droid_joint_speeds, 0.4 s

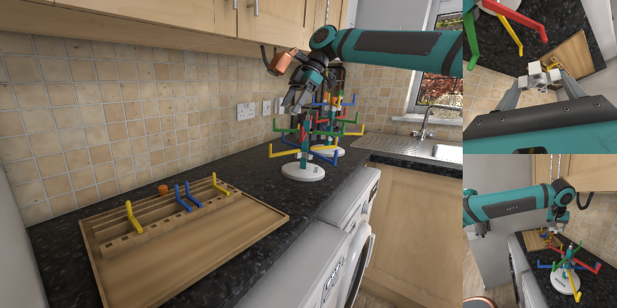R joints -8 4 76 28 89 -66, 698 193 277, 12 49 -86, -97 24 0, 77. Base. Camera 132 698 363, 85 -43 -31, -46 -89 -2

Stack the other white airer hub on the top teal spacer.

[0.33, 0.18, -0.34, 0.10, 0.37, -0.36, 0.39, 0.000, 0.000, 0.000]
